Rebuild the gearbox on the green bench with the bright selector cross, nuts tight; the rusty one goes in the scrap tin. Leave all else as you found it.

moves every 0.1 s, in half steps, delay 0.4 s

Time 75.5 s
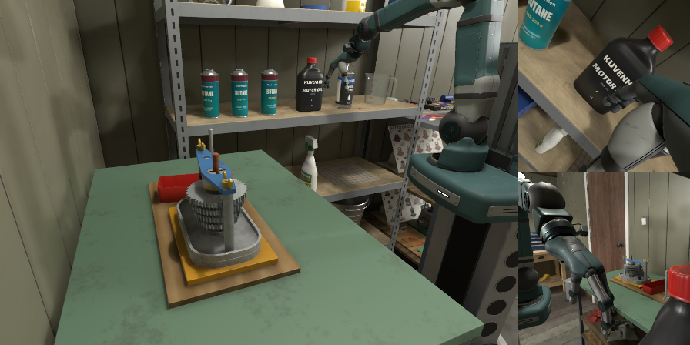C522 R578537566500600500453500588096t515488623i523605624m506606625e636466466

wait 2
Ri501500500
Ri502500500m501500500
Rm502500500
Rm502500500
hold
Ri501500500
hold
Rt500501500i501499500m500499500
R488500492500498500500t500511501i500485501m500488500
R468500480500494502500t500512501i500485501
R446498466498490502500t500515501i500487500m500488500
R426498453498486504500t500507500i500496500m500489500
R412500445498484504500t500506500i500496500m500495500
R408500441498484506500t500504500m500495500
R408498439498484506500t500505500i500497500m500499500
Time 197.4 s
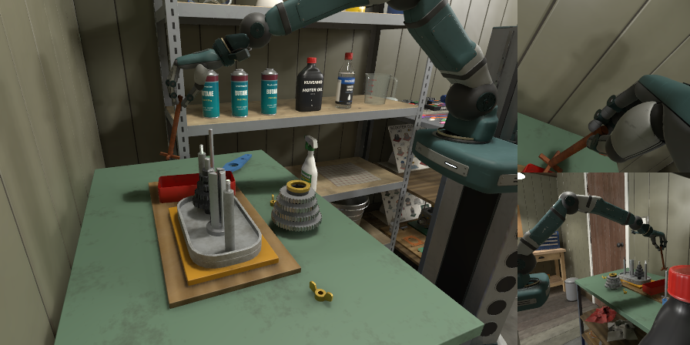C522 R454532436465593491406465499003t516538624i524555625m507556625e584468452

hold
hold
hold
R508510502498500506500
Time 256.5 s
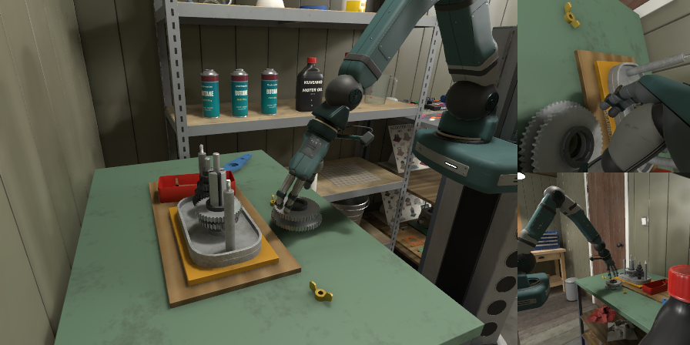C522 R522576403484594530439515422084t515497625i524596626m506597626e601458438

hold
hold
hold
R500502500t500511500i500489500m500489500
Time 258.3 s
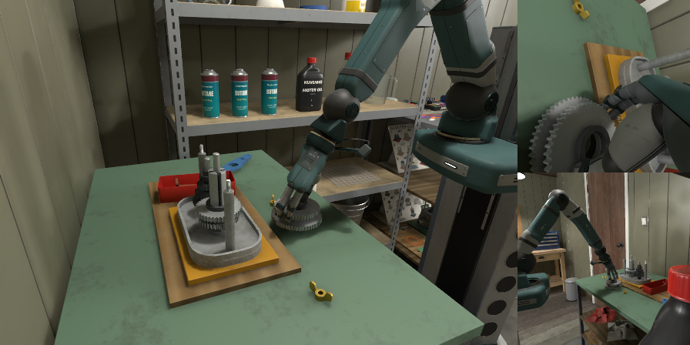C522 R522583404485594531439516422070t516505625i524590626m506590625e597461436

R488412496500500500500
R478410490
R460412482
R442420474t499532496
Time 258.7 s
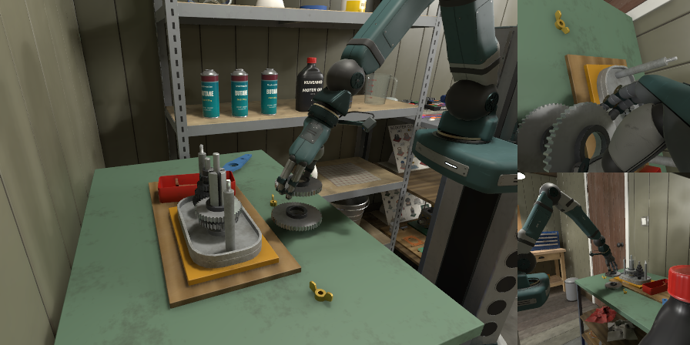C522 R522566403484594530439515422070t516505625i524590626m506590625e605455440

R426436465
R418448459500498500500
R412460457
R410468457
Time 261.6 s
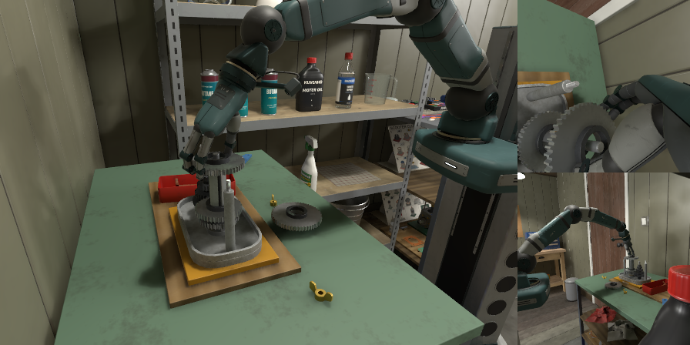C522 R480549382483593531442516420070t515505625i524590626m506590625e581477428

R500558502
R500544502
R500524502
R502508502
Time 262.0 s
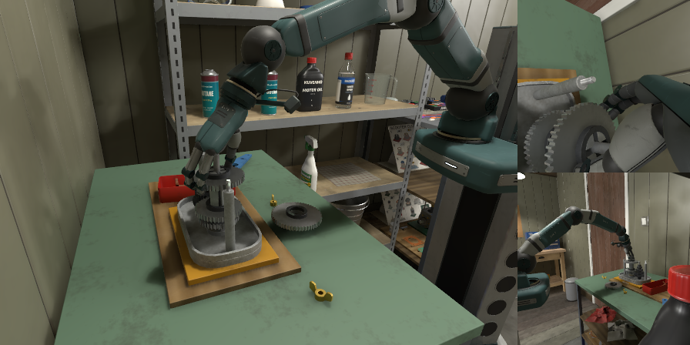C522 R480557382483593531442516420070t514505625i525590625m507590625e580479427

hold
R500496502
hold
R500500504500500500500t501524498i499487500m500487499
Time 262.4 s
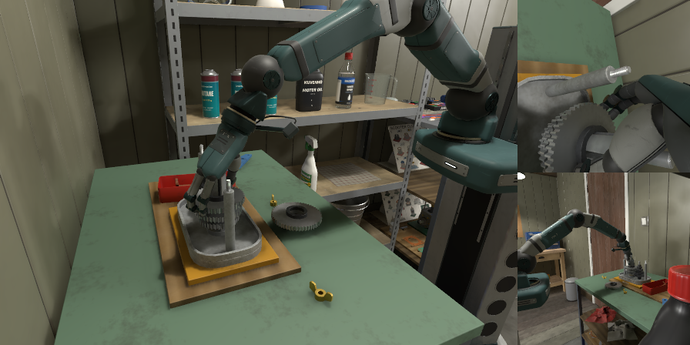C522 R480567382483593531442516420070t514505625i525590625m507590625e578482427

Rt500508500i500496500m500495500
R500502502t500499500i500501500m500501500
R500500502t500497500i500503500m500503500
R500496502t500495500i500505500m500505500
R500476502t500491500i499509500m500509500
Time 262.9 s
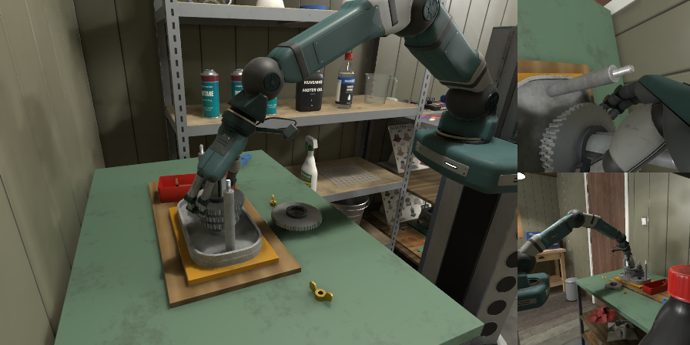C522 R480567382483593531442516420070t514505625i525590625m507590625e578482427

R500452502i499506500m500506500
R502430502t501496500
R500420500
R500416500m500499500
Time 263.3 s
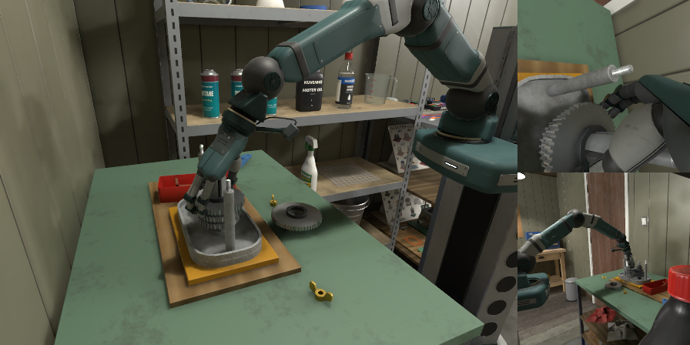C522 R480567382483593531442516420079t514500625i525594625m507595626e578482427

R502418502
R508420506498502500500
R518430512496506500500
R536460522492510502500
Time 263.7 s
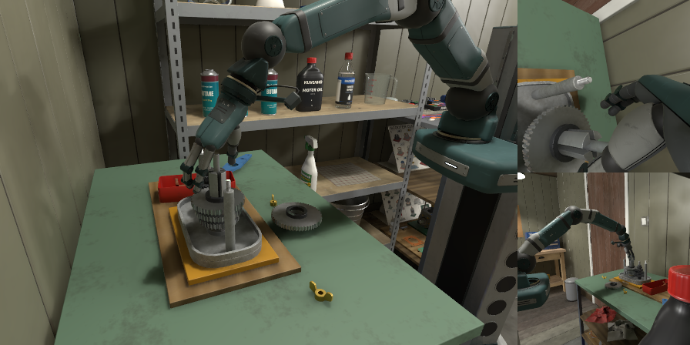C522 R480551382483593531442516420090t515494625i524599625m507599626e580478428

R552494530490514502500
R562512537488518502500
R564516537486518502500
R566518539486518502500
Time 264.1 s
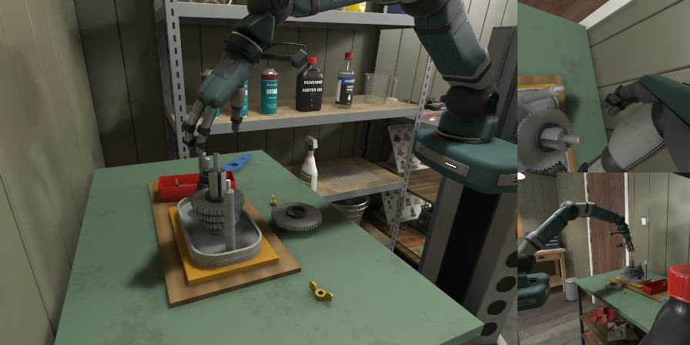C522 R483535384483594530440514421089t515494625i524599625m507599626e585473430

R568518539486518500500
R568518539486518500500
R568520539486518502500
R566524539486518502500
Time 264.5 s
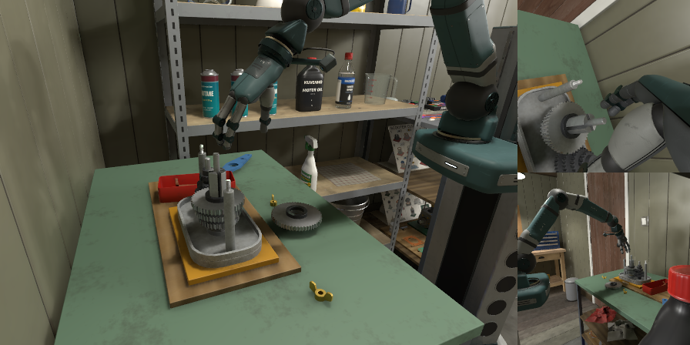C522 R496538391484596522430505429089t515494625i524599625m507599626e597460437

R566530541486520500500
R566544539486518500500
R562560537486518502500
R548580528488514502500
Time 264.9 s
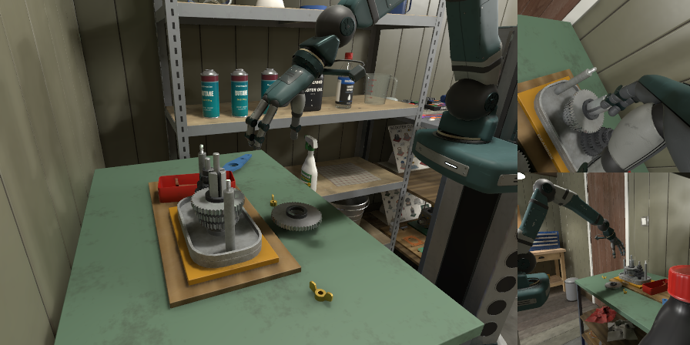C522 R511542399485598513421496439089t515494625i524599625m507599626e610452443

R532596520492508500500
R514602510498504498500
R504596504
R500578500500500500500
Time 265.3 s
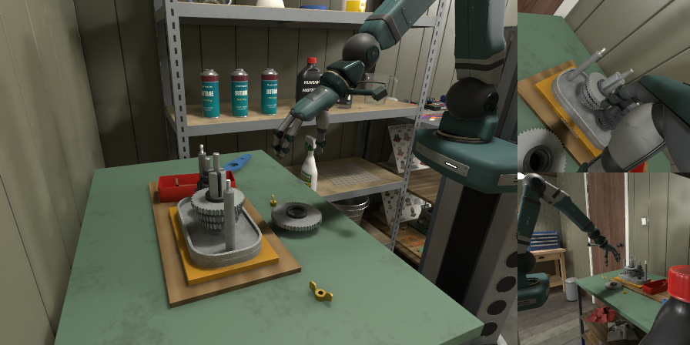C522 R525553407485599504413489451089t515494625i524599625m507599626e619449448

R500554500
R500530500
R500512500
R500504500
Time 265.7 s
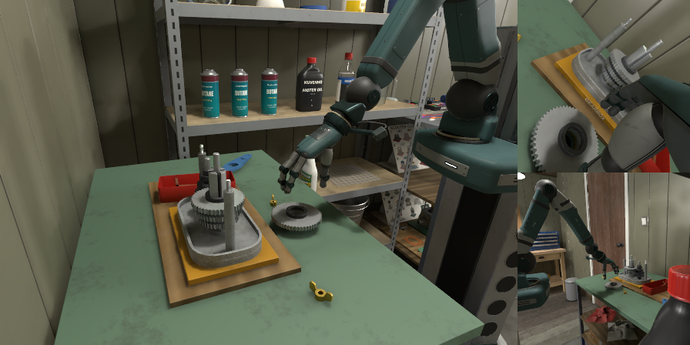C522 R528574409486599503412489454089t515494625i524599625m507599626e608453444

hold
hold
hold
hold
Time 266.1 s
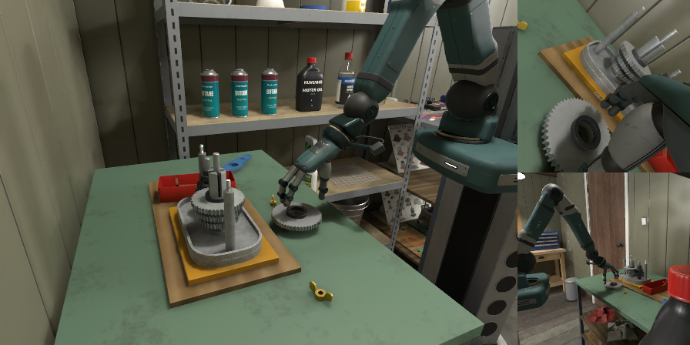C522 R528580409485599502412488454089t515494625i524599625m507599626e602456441

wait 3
R500520498m500501500
R500538500
R500540500
R502530500
R502516500
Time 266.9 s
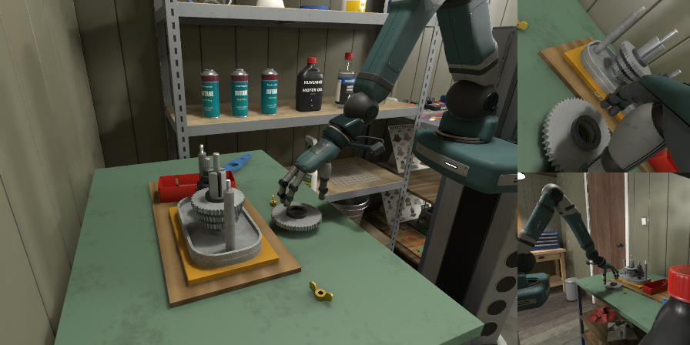C522 R528581409485599502412488454089t515494625i524599625m507599626e602457441

hold
hold
Rt500511500i500488500m500488500
R500504500m500488500
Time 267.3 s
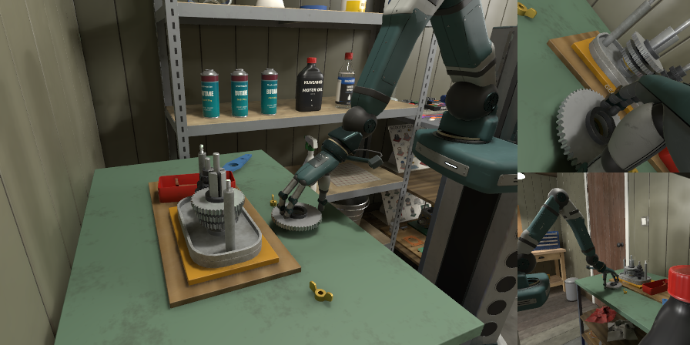C522 R528588409485599502412488454090t515494625i524599625m507599625e596460439

Rt500510500i500489500m500488500
Rt500503501i500498501m500498500
Rt501518501i499492501m500492500
Rt502533499i499484501m499484499
Rt502537497i499481501m499481498
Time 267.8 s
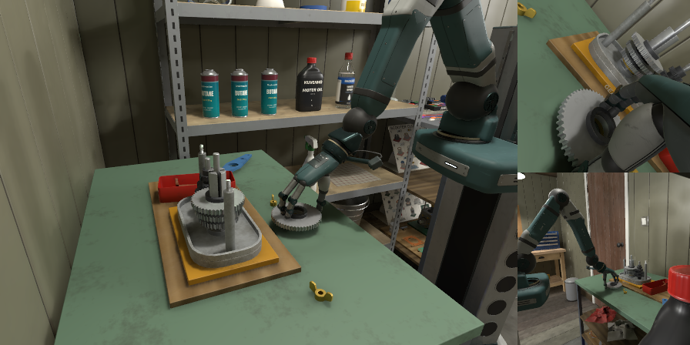C522 R527588408485599502412487454078t515501625i524594625m507594625e596461439

Rt502536496i499480500m500480498
hold
Ri499480500
hold
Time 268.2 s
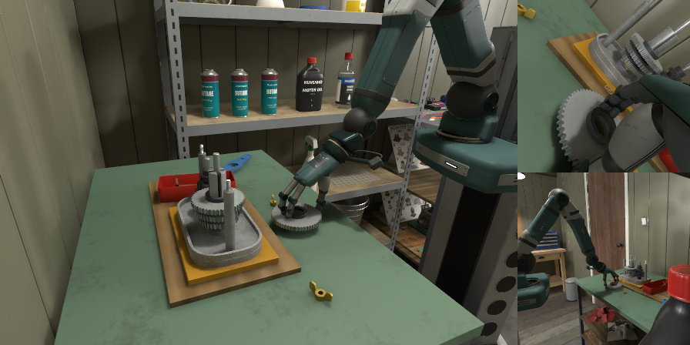C522 R528588408484599502412487454075t515503625i524593626m506594625e596461439

hold
R502488502
R502468502
R498438500
R498416500
R500402500
R498402500
R492404496
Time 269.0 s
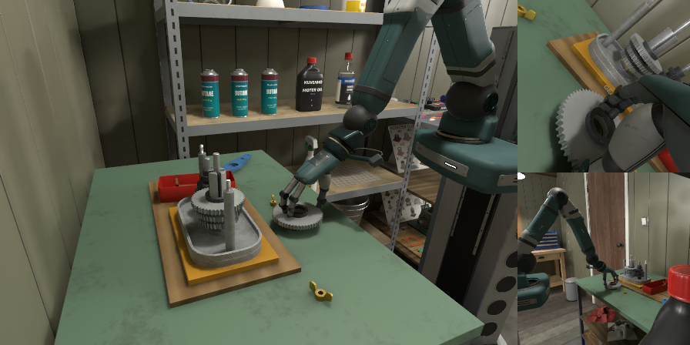C522 R528586409486599502412488454075t515503625i525592626m506593626e598459440

R482404492
R468404484
R452406476
R434420467500498502500
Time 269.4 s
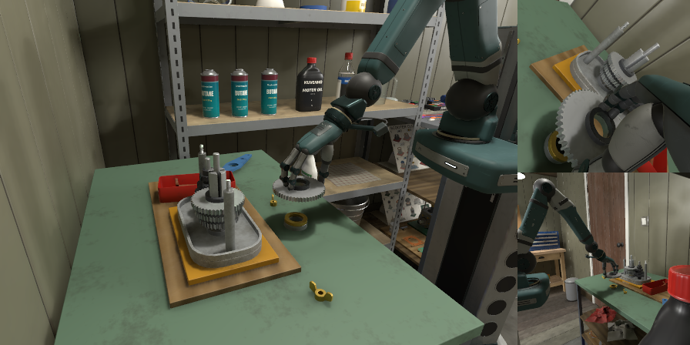C522 R528567409486599503412489454075t515502625i525592626m506593626e612451445

R420436461
R410452455
R408462453498498502500
R412470455
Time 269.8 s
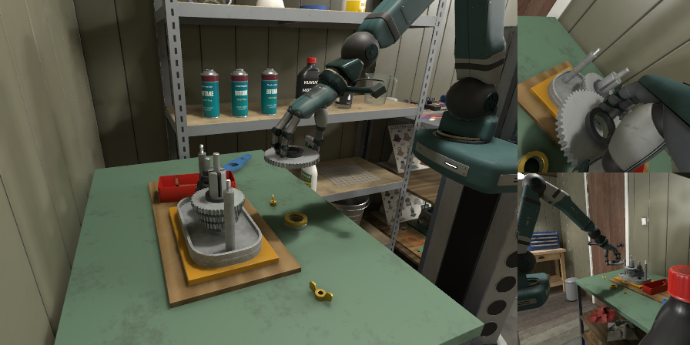C522 R521548405486599502412489454075t515502625i525592626m506593626e619449448

R420474459
R434482467
R448492476
R470510486
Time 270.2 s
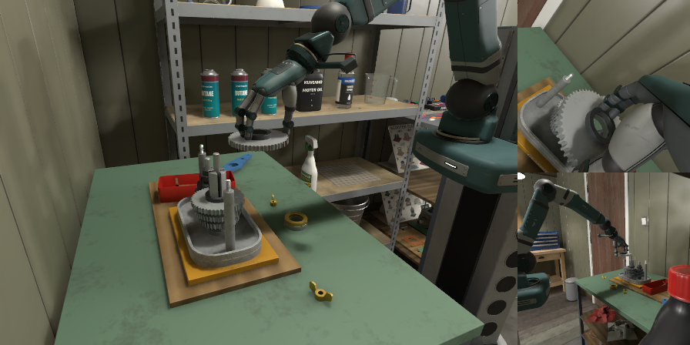C522 R502538396487599503413490453075t515502625i525592626m506593626e608453443

R488524494
R498520498
R500506500
hold
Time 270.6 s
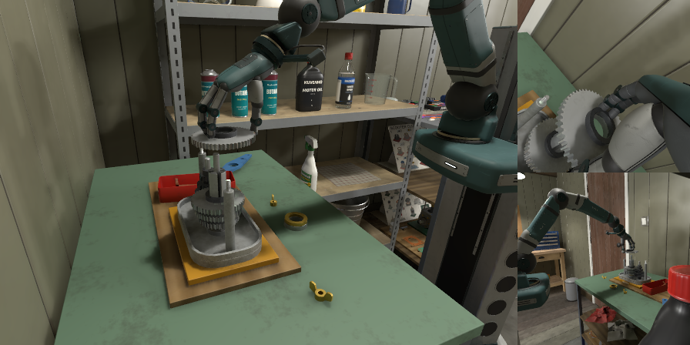C522 R487535388487599502413489452075t515502625i525592626m506593626e596461438

Rt503537496i497482500m500482498
hold
hold
R502510500500500502500
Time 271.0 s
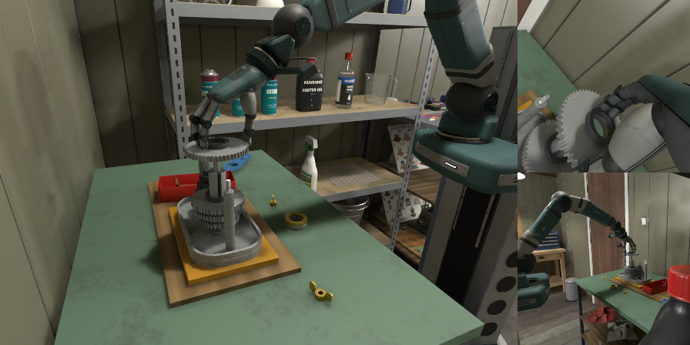C522 R485540387486599502413489452075t515502625i525592626m506593626e593463436

R500524500
R500534500500500502500
R500532502
R502526502
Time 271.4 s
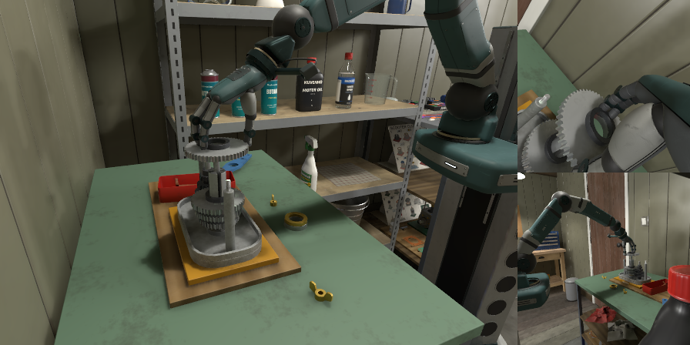C522 R485540387486599502413488452075t516502625i524592626m506592626e593463436

R502518500
R502520500t500537496
R502524500
R502536502
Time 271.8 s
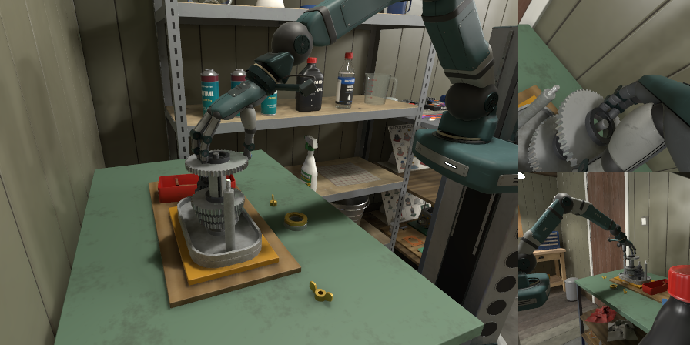C522 R485548387485599502413488452075t516502625i524592626m506592626e591465436

R502540502
R502532500500500502500
R502518500
R502504502
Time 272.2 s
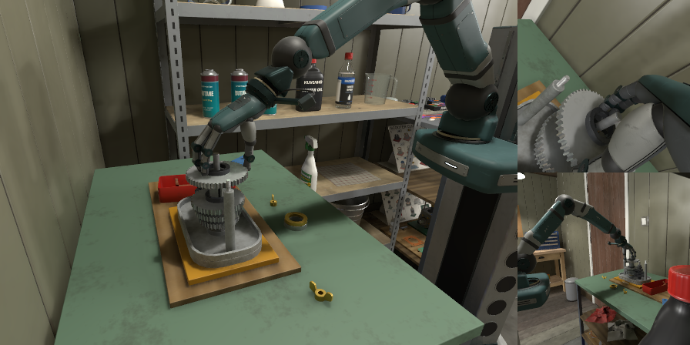C522 R485554387485599502413488452075t516502625i524592626m506593626e590466435

hold
hold
hold
hold
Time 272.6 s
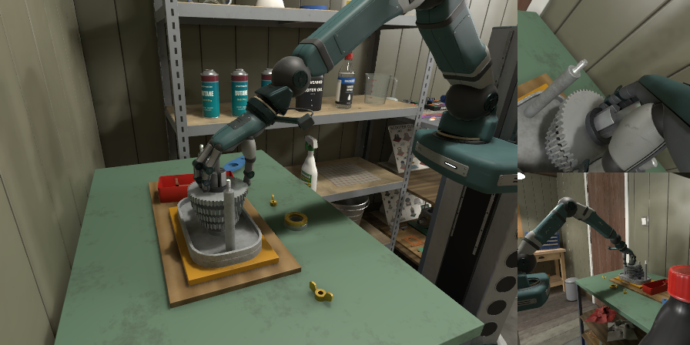C522 R485562387485599502413488452075t515502625i524592626m506593626e587469434

R500500500500500500500t500519500i499491500m500491499
Rt500501500i500500501m500499500
Rt500498500i500502500m500502500
R502494502t500497500i500503500m500503500
R502474502
R502454502
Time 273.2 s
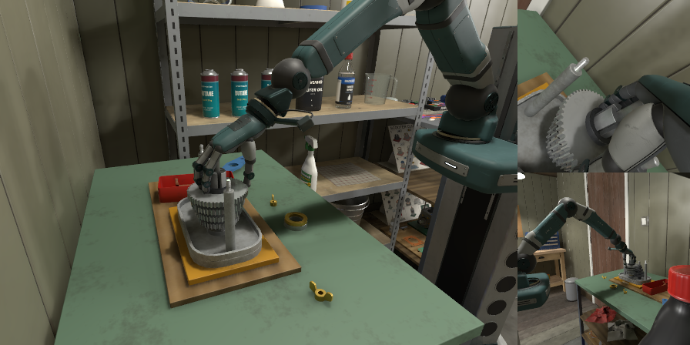C522 R485562387485599502413488452075t515502625i524592626m506593626e587469434

R502436500i500502500m500502500
R500422500t500498500m500502500
R500418500i500502500
R506424504t500498500
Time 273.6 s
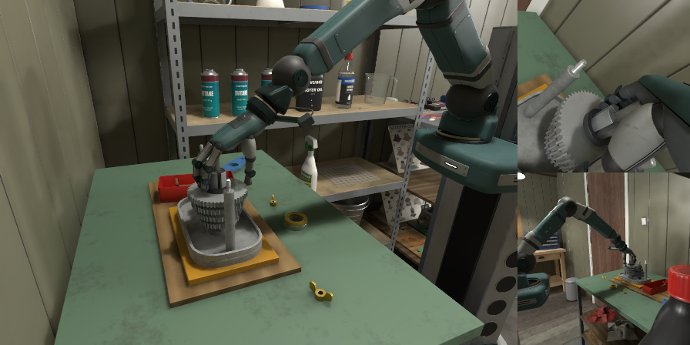C522 R485559387485599502413487452082t515499625i524595626m506596626e588468434

R526452514500502496500
R550488524498504494500
R568522535498506492500
R576546539498508490500
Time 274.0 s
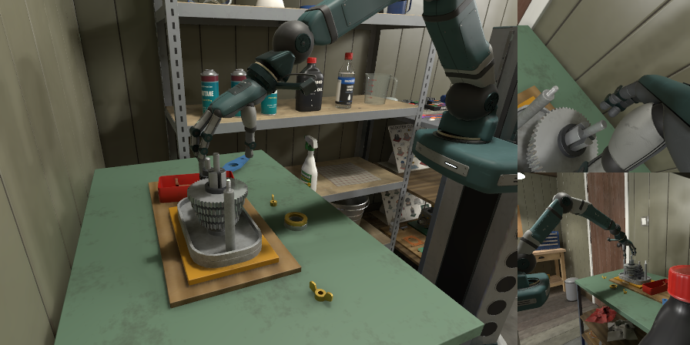C522 R485544387485599502413487452086t515497625i524598626m506598626e593464436

R578558541498508490500t500499500
R578560539498508490500
R576562537500506490500
R570568537500506490500
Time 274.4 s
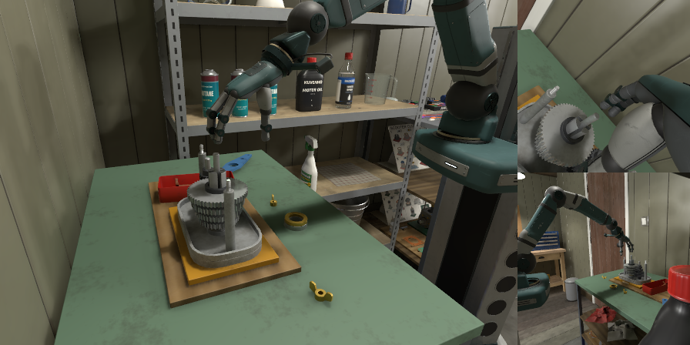C522 R495540392488599501412490454087t515496625i524598626m506598626e601458440

R560578532500506492500
R548584524500506494500
R530592516500504496500
R514594508
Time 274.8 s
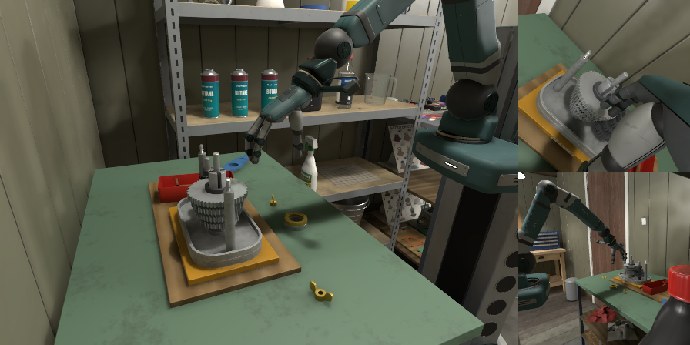C522 R512553401495600500409496460088t515495625i524598626m506598626e608453443

R504576502
R502552500
R500528500500500500500
R500512500
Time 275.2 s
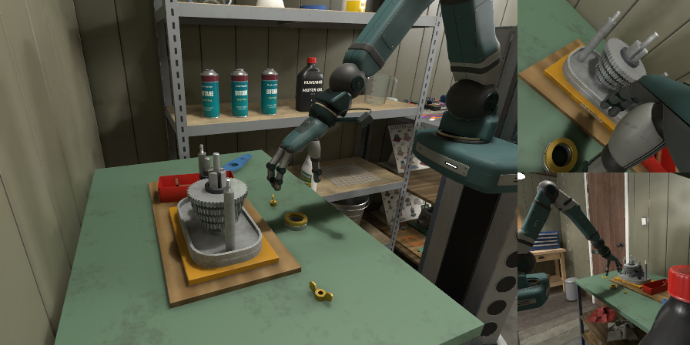C522 R523571406499600500407499463088t515495625i524598626m506598626e605455443

R500504500
hold
hold
hold
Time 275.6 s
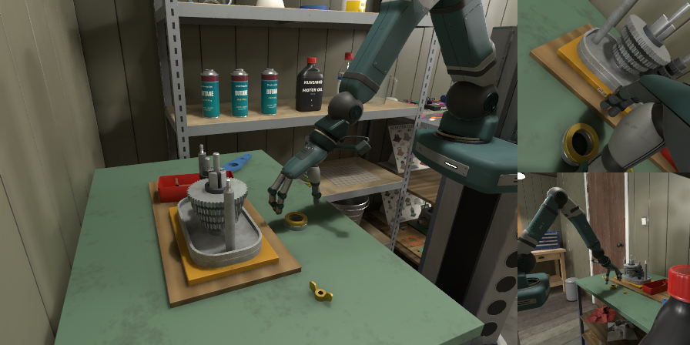C522 R523584407500600500407500463088t515495625i524598626m506598626e597460440

R500516502t500509500i500489500m500489500
R500532502
R500534500t500508499i500490499m500490499
R502526500t500506499i500497500
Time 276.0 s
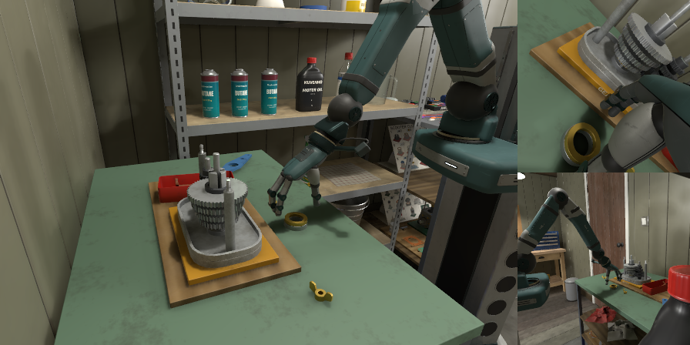C522 R523584406500600500407500463088t515495625i524598626m506598626e597460439

R500514500t500499500
R500506502t500505500i500496500m500496500
Rt500502500i500499500m500499500
Rt500509500i500497500m500497500
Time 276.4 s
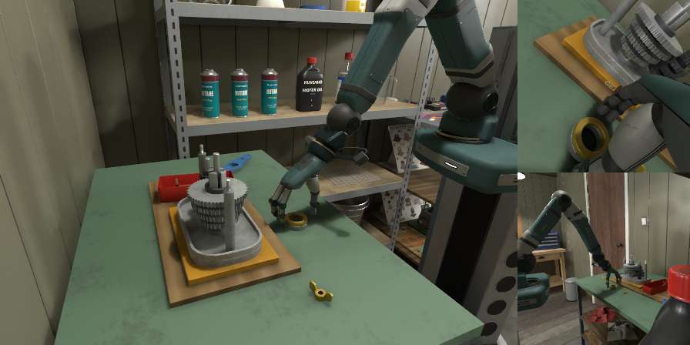C522 R523590407500600500407500463067t515504625i524587625m506587625e593463438

Rt500503500i500495500m500495501
R500500500t500510500i500489500m500488501
R500502500t500510500i500488500m500489500
Rt500510500i500495500m500494500
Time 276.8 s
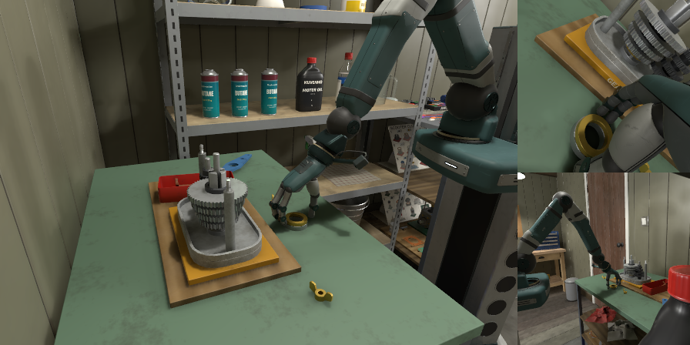C522 R523591407500600500407500463061t515508625i524585626m506584625e592464438

Rt500502499i500499499m500498499
Rt501508498i499496499m500495498
Rt501514497i499492498m500492497
Rt501516498i499492499
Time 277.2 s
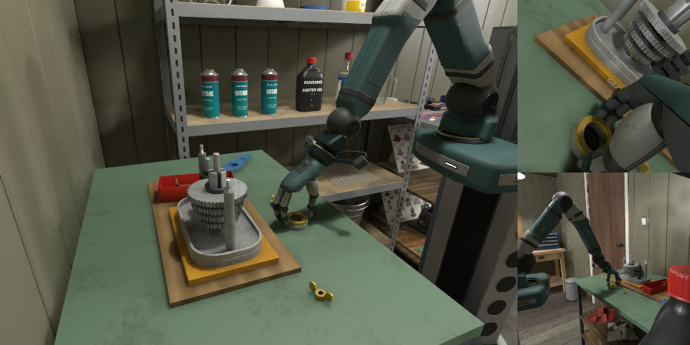C522 R523591407500600500407500463047t515514625i524576626m506576626e592464438

Rt501516498i499491499m500491498
Rt501516498
R500486500
R500466500
R500444500
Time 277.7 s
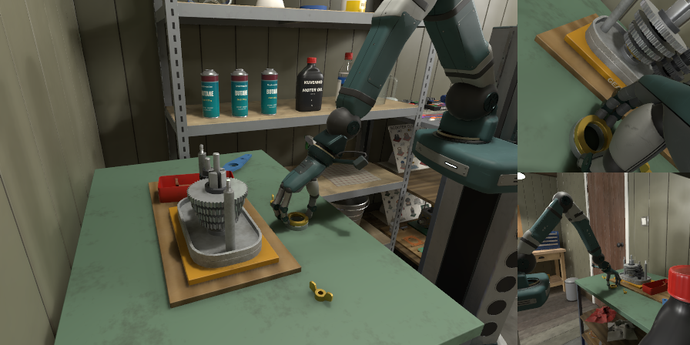C522 R523592407500600500407500463046t515515624i524576625m506575625e592464438

R498428500
R490420496
R480416490
R468414484
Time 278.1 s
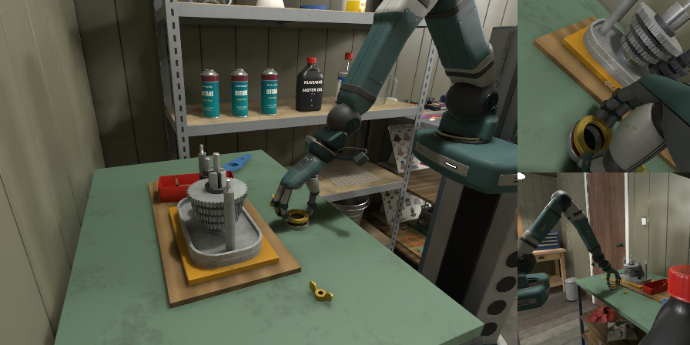C522 R523588407500600500407500463045t515515624i524576625m506575625e594462438

R456416478
R444422472
R434428467500498500500
R430434465
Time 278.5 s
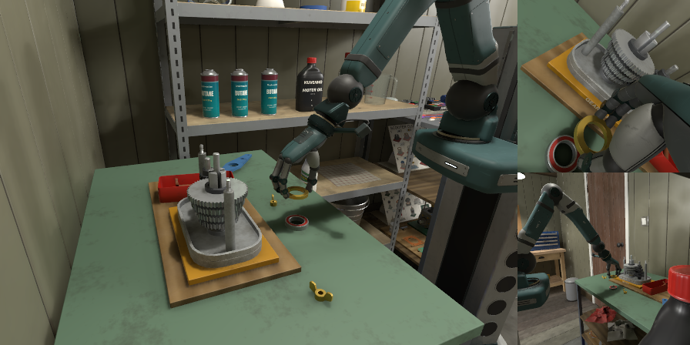C522 R521572406500600500407500463045t515515624i524576625m506575625e604456442

R430438465
R428438465
R428438465500498502500
R434444467
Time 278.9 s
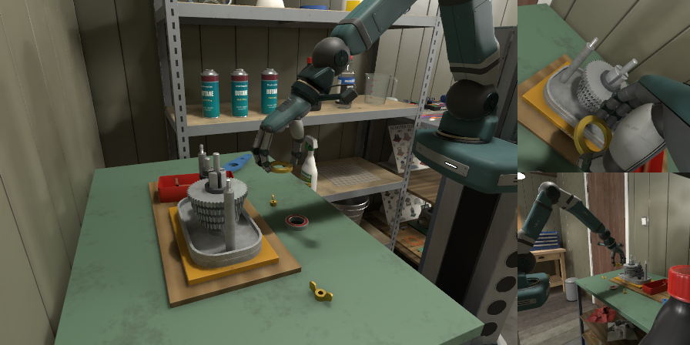C522 R510554400500600500407500463045t515515624i524576625m506575625e605455442

R442452470
R450474474
R456504478
R470526486500500500500
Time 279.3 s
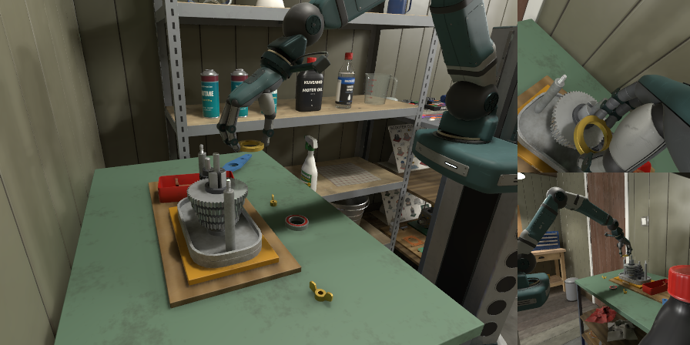C522 R494541392500600500408500462045t515515624i524576625m506575625e597460439

R488534494
R498528500
R500516502
R500508500
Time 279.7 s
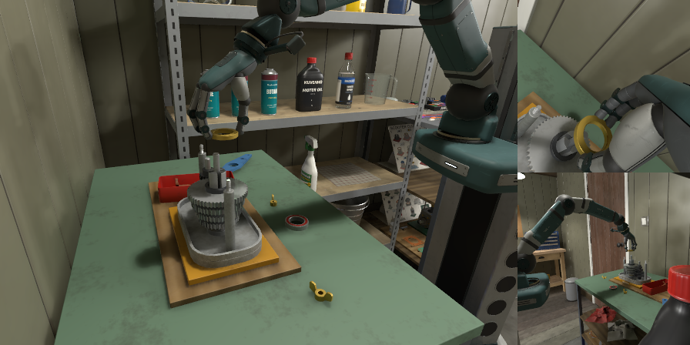C522 R483536386500600500408500461045t515515624i524576625m506575625e588467435

hold
hold
R500500502
R498514502498502502500
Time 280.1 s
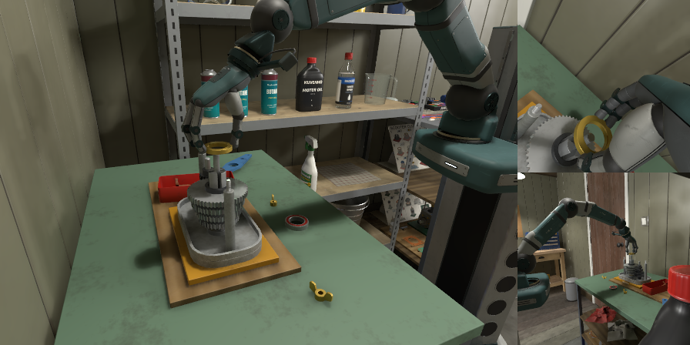C522 R481541385500600500408500461045t515515624i524576625m506575625e586470434

R496530502
R496538500
R498540500
R500532500
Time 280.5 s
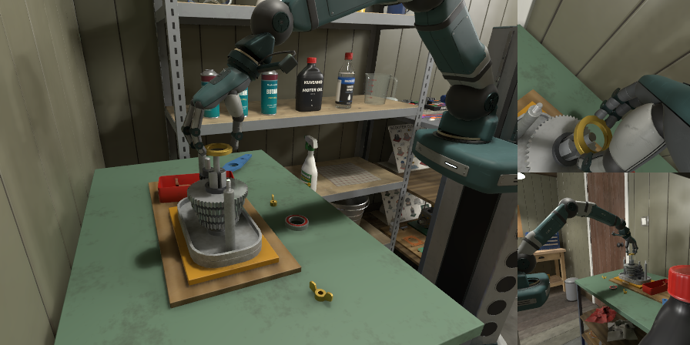C522 R481542385500600500408500461045t515515624i524576625m506575625e586470434

R500524500
R502526500
R500530500
R500528500
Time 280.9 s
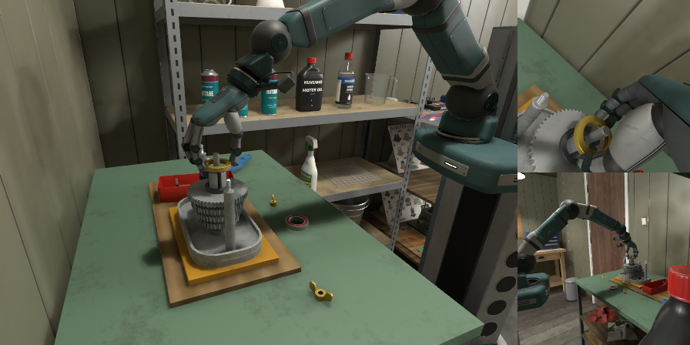C522 R481550385499600499408499462045t515515624i524576625m506575625e584472433

R500520500t500517498
R500510500
R502504502
hold
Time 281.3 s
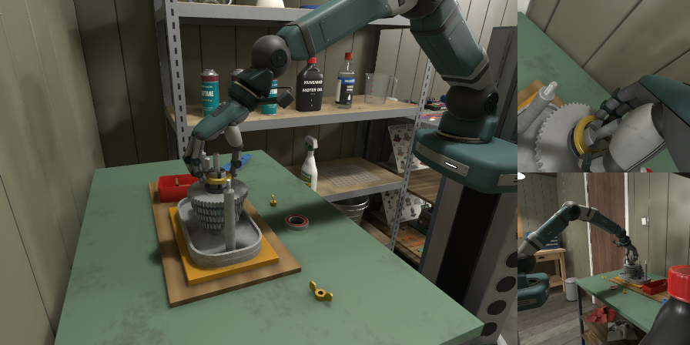C522 R481557385499600499408499462045t515515624i524576625m506575625e583473432

hold
R500500500t500512498i500493499m500494499
R500502500t500504500i500498500m500498500
R500500500t500499500i500501500m500501500
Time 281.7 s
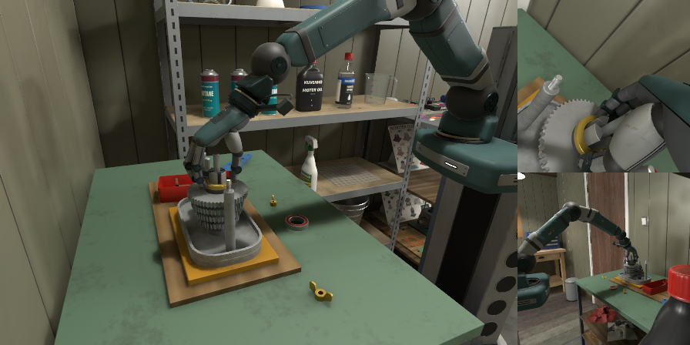C522 R481559386499600499408499462045t515515625i524576625m506575625e582474432

R500494500t500497500i499503500m500503500
R500476500t500495500i500505500m500505500
R500452500t500492500i500510500m500510500
R500432500t500495500i500507500
